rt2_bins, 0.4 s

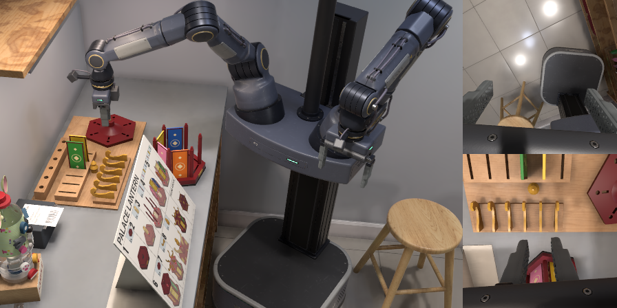R 455 -452 212, -1 0 -100, -81 -58 1, 26. L 344 284 310, 0 0 -100, 0 -100 0, 110. Base. Camera 1508 696 1292, -66 -43 -62, -58 82 5

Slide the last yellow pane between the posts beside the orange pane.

0 154 70 98 129 129 115 194 128 127 128 128 128 128 0 128 128 128
